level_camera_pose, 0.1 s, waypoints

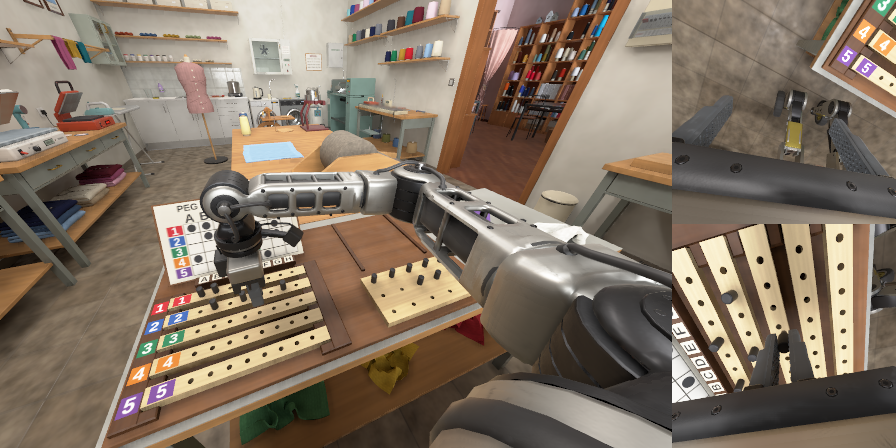R -151 348 285, 0 100 -1, 35 -1 -94, 12. L -357 255 14, 0 100 0, 81 0 59, 110. Base. Head -36 33. Camera 438, 0 55 84, 100 0 0
R462587321500600499535499406012 L411564253500600500581500559110 B500500500 E500500

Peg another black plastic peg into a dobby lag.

R450588318500600500535499406000 E503501
